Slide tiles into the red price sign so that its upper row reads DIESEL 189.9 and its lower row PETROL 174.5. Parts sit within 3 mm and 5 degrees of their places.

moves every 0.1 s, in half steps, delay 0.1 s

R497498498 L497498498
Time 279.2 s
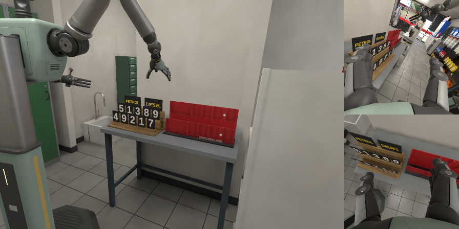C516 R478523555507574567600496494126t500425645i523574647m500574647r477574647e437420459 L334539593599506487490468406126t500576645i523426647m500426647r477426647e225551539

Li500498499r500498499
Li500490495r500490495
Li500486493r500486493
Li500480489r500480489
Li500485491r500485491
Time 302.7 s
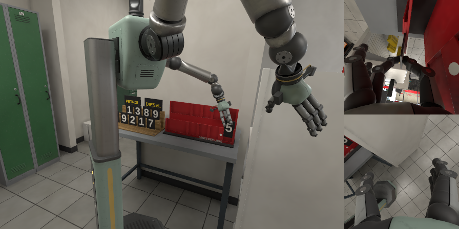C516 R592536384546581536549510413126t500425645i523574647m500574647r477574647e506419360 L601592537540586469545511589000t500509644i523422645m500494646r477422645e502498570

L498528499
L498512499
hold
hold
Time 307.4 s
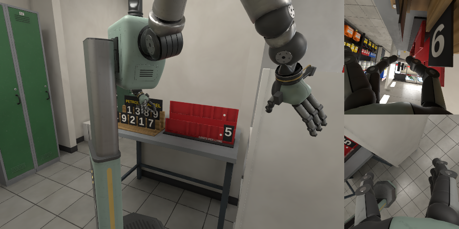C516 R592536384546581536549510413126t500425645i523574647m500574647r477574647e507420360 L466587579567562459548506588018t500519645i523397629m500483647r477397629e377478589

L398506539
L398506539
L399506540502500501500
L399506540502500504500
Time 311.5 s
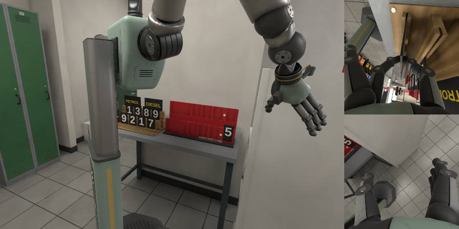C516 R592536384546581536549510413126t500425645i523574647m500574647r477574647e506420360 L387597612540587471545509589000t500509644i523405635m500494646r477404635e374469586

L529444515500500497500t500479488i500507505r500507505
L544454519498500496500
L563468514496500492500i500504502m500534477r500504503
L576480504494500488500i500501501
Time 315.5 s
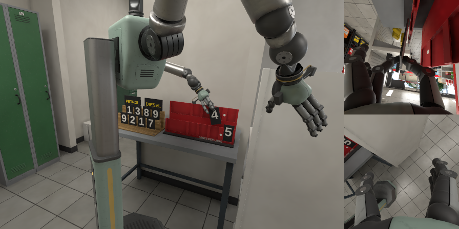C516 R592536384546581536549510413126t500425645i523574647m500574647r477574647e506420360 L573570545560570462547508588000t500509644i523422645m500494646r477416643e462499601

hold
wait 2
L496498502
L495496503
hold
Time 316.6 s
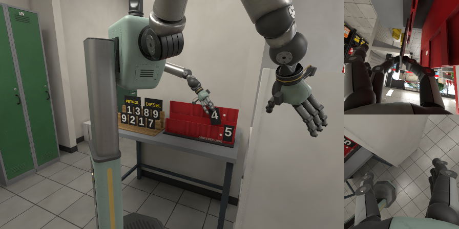C516 R592536383546581536549510413126t500425645i523574647m500574647r477574647e506420360 L573572547560569460547509588000t500509644i523422645m500494646r477416643e462499601

L501514518
L493506512502500507500
L492502507508500516500
L505498497511500524500
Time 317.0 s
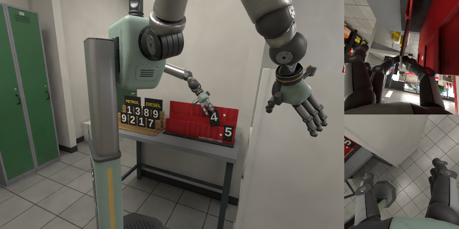C516 R592536384546581536549510413126t500425645i523574647m500574647r477574647e506420360 L574575550557572460547511587000t500509644i523422645m500494646r477416643e463500601

L520500490512500530500
L526510490510500526500
L521524489508500519500
L512546491505500509500
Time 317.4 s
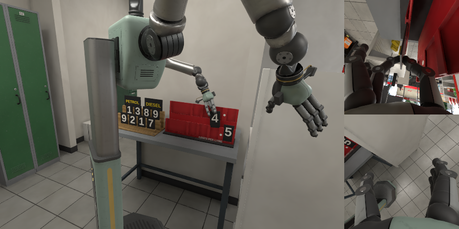C516 R592536383546581536549510413126t500425645i523574647m500574647r477574647e506420360 L578577548542584466545513588000t500509644i523422645m500494646r477416643e477495595

L505564494t500480489m500535476
L500572497
L498566499
L497548500e511520486
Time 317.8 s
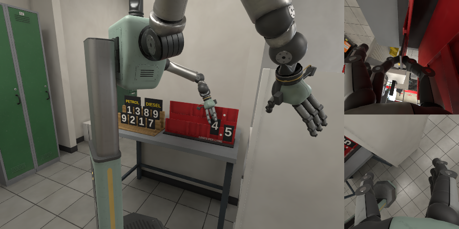C516 R592536384546581536549510413126t500425645i523574647m500574647r477574647e506419360 L580591546540586467545513588000t500509644i523422645m500494646r477416643e483501589

L497532498
L497512500
hold
L496498502
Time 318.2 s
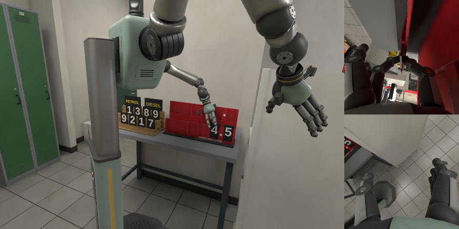C516 R592536383546581536549511413126t500425645i523574647m500574647r477574647e506420360 L580597546540586467545513588000t500509644i523422645m500494646r477416643e484504587

hold
Lt500484492m500527483r500497498
Lt500495498m500510496r500499499
Lt500501500m500500501r500499500
Lm500499500
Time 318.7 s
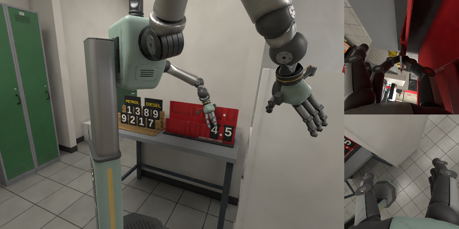C516 R592536383546581536549510413126t500425645i523574647m500574647r477574647e506420360 L580597546540586467545513588000t500509644i523422645m500493647r477417644e484504587

Lt500501499r500498499
Lm500500499
Lt500503500i500495498m500497499r500496498
Lt500508500i500489494m500492499r500492495
Lt500510501i500484491m500490500r500494496
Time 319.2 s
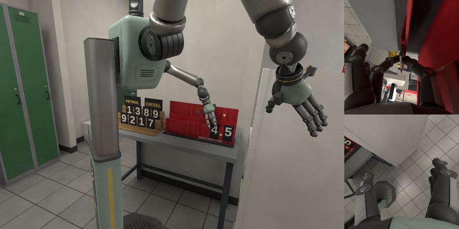C516 R592536384546581536549510413126t500425645i523574647m500574647r477574647e506420360 L580597546540586467545513588003t500512644i523421645m500491647r477415642e484504587

Lt500506500i500484490m500494500r500489492
Lt500502500i500487491r500493494
Li500491493r500489491
L497496500r500491492
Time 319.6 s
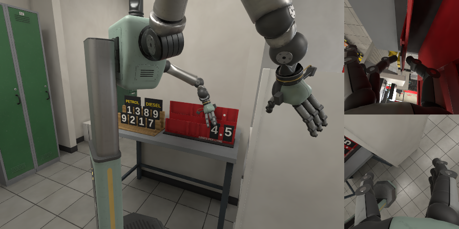C516 R592536383546581536549510413126t500425645i523574647m500574647r477574647e506420360 L580597546540586467545513588018t500519644i523403634m500483646r477407637e484504587

L496484502i500497497r500492493
L493472502r500494495
L479462507i500499499
L463460509i500499499
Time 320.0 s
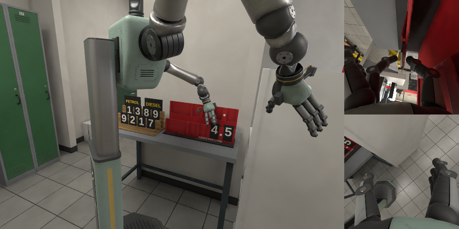C516 R592536383546581536549510413126t500425645i523574647m500574647r477574647e506420360 L579595547540586467545513589018t500519644i523399630m500483646r477402633e483503589

L436468516498500499500r500497497
L415480524497500495500
L401492529494500485500
L392500527490502477500r500497497
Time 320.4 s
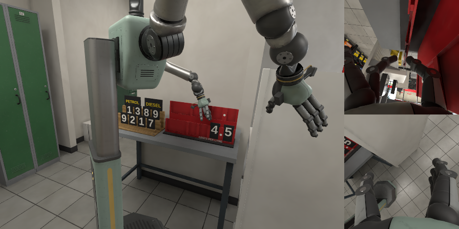C516 R592536383546581536549511414126t500425645i523574647m500574647r477574647e506420360 L567588550542585467545512589018t500519644i523398629m500483646r477399631e470500598

L389504527488502473500
L391502529488500470500
L391504529488500470500
L392504527490500474500r500497497e378488500
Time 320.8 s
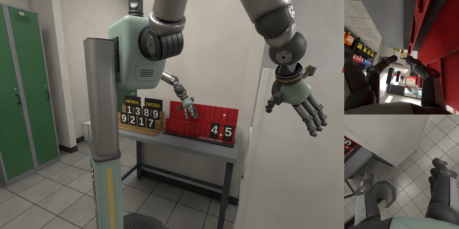C516 R592536384546581536549510414126t500425645i523574647m500574647r477574647e506420360 L544588556557572461547510588018t500519644i523398629m500483646r477399631e438502606

L391504529495500483500
L394502528499500492500
L396502528
L394504528500500503500
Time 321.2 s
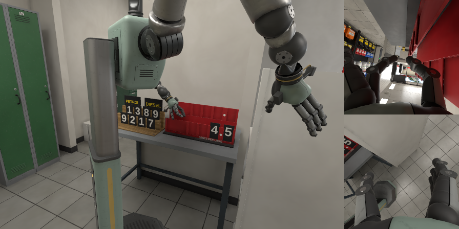C516 R592536384546581536549510413126t500425645i523574647m500574647r477574647e506420360 L520589563566563459548507587018t500519644i523398629m500483646r477399631e413497605

L394504528506500512500
L396504528510500520500
L396504528511500524500
L398504526512500527500
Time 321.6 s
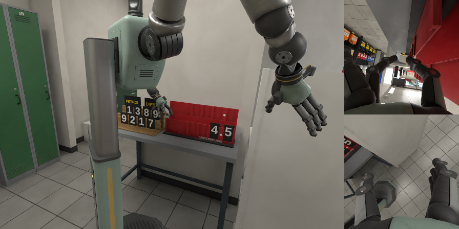C516 R592536384546581536549510413126t500425645i523574647m500574647r477574647e506420360 L497590570561570462547507588018t500519644i523398629m500483646r477399631e396489601

L398504526511500524500
L402504527508502519500
L415514524504502511500
L431524517
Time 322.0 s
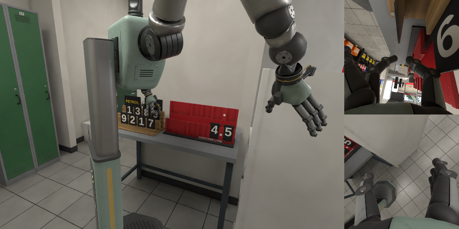C516 R592536384546581536549510413126t500425645i523574647m500574647r477574647e507420360 L475591576548582468546508588018t500519644i523398629m500483646r477399631e384481595

L453532511
L474534507
L489528501
L494522501
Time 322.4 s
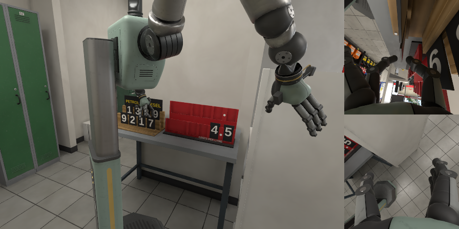C516 R592536384546581536549510413126t500425645i523574647m500574647r477574647e507420360 L464598579546583468546508588018t500519644i523398629m500483646r477399631e383479594

L498512499
L498504499
hold
L498498499
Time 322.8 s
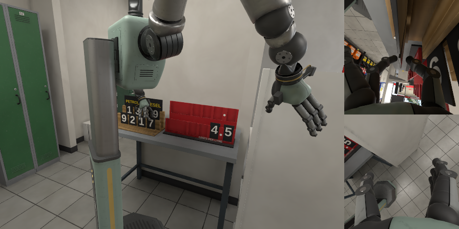C516 R592536384546581536549510413126t500425645i523574647m500574647r477574647e507420360 L464601579546583468546508588018t500519644i523398629m500483646r477399631e384481595

hold
hold
L501498498
hold
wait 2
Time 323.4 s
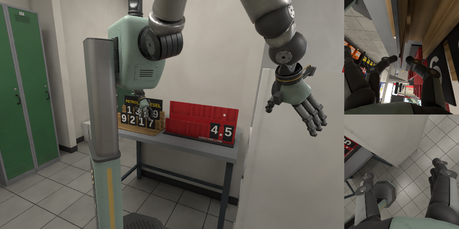C516 R592536384546581536549510413126t500425645i523574647m500574647r477574647e507420360 L464601579546583468546508588018t500519644i523398629m500483646r477399631e384481595

Lt500498500m500503500r500498498
L497500498t500496500m500504500
Lm500504500
Lt500496500m500504500
L498498499t500496500m500504500
Lm500504500
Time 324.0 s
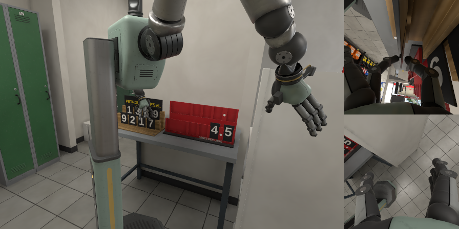C516 R592536384546581536549510413126t500425645i523574647m500574647r477574647e507420360 L464601579546583468546508588011t500515644i523398629m500487646r477400632e384481595

Lt500496500m500504500
Lm500504500
Lt500496500m500505500
L498496499t500499500m500502500
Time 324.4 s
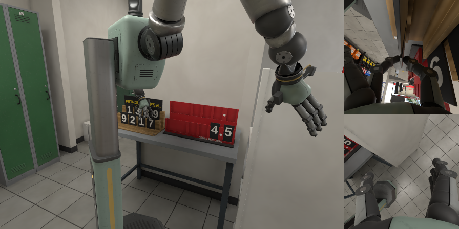C516 R592536384546581536549510413126t500425645i523574647m500574647r477574647e507420360 L464601579546583468546508588003t500512644i523398629m500491647r477400632e384481595

L500484500t500493497i500502502m500512494r500499499
L501470498t500485492i500504503m500525485r500501501e479490488
L508454496t500478488i500506505m500533478r500505504e475486483
L519446492t500479488i500506505m500531479r500506505e483486486
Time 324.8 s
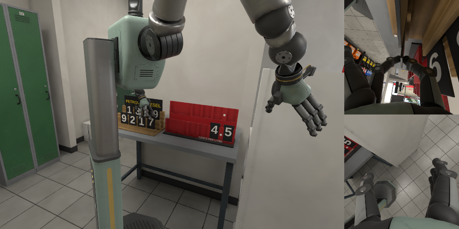C516 R592536384546581536549510413126t500425645i523574647m500574647r477574647e507420360 L464598579546583468546508588000t500510644i523399630m500494646r477401633e382479593

L537446486498500499500t500479488i500506505r500507505e491492495
L559448480497500495500i500507505r500506504e508506503
L578462475494500488500i500507504r500505503e520516516
L592472471492500481500i500507504r500505503
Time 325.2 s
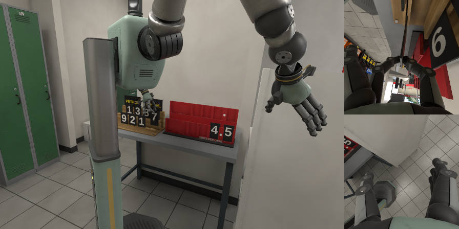C516 R592536384546581536549510413126t500425645i523574647m500574647r477574647e507420360 L472586576548582468546508588000t500509644i523406636m500494646r477409638e380478592

L594476467490500477500i500507504r500506503
L594478467489500476500i500506503r500506503
L594478467490500477500i500506503r500505503
L594476467493498479500i500505503r500505503
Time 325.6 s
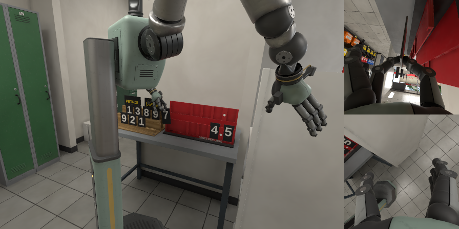C516 R592536384546581536549510413126t500425645i523574647m500574647r477574647e507420360 L493581569559571462547507588000t500509643i523415641m500494646r477416642e389484597

L593476466496498486500
L593474463498500493500i500503502r500502501
L595472463i500504502
L593472463500500503500
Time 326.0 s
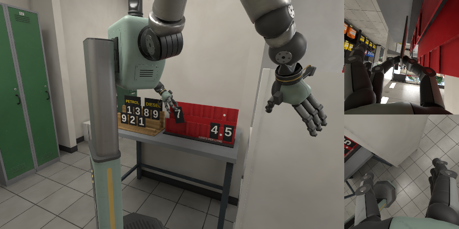C516 R592536384546581536549510413126t500425645i523574647m500574647r477574647e507420360 L514575561566563459548506588000t500509643i523420644m500494646r477420645e402491603

L593472463502500504500e596516520
L593474466502500504500
L591480475
L585488486
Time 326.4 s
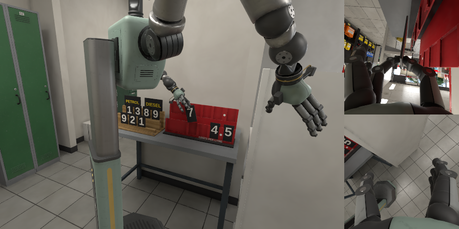C516 R592536384546581536549510413126t500425645i523574647m500574647r477574647e506420360 L535570554565564459548507587000t500509643i523422645m500494646r477420645e422495607

L571494497501498498500
L553502504
L534506509
L517508511
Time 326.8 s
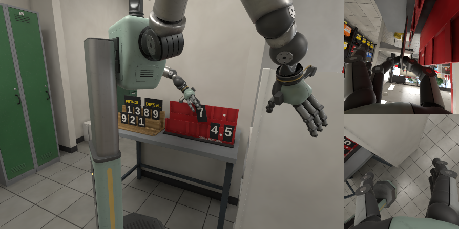C516 R592536384546581536549510413126t500425645i523574647m500574647r477574647e506420360 L552569552565565460547507588000t500509643i523422645m500494646r477420645e438498607

L504506508
L499500504
L497498500
hold
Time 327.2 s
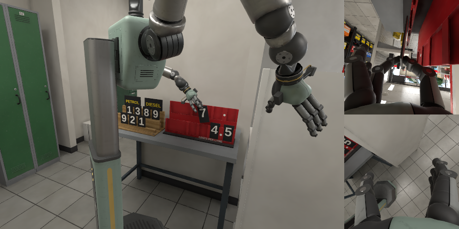C516 R592536384546581536549510413126t500425645i523574647m500574647r477574647e506420360 L555570554565565460547507588000t500509643i523422645m500494646r477420645e440498607

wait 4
L496498499
hold
hold
hold
L501510508498502499500
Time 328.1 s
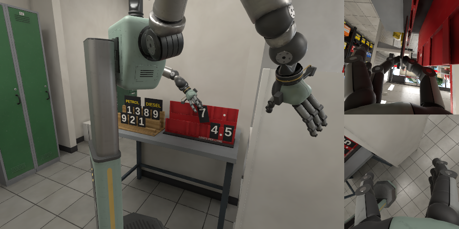C516 R592536384546581536549510413126t500425645i523574647m500574647r477574647e506420360 L554570553565565460547507588000t500509643i523422645m500494646r477420645e440498607

L505522517
L505522519
L502514517
L494506511503500505500
